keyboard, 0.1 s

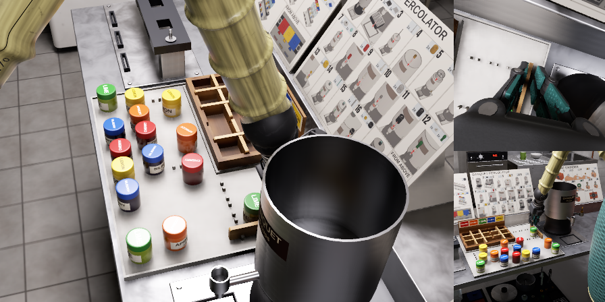R 154 771 668, 33 94 10, 28 0 -96, 16. Camera 842, 2 69 72, 100 -2 0

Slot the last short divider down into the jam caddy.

> f2
